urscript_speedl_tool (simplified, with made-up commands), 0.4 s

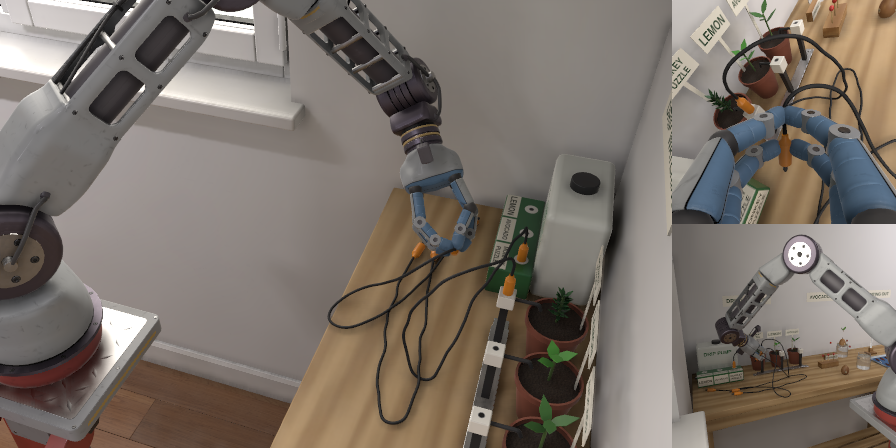R 171 659 759, 25 60 -76, -95 31 -7, 0, tips 19 -4 146, 18 6 146, -18 12 145, -18 -11 145. Base. Camera 809, 0 63 77, 100 0 0

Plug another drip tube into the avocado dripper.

speedl(in_tool([0.164, 0.025, 0.128, 0.64, 0.68, -0.61]), a=5)
rq_move(255)
set_thumb([0.000, 0.000, 0.000])
set_index([0.000, 0.000, 0.000])
set_middle([0.000, 0.000, 0.000])
set_ring([0.000, 0.000, 0.000])
set_base([0.000, 0.000, 0.000])
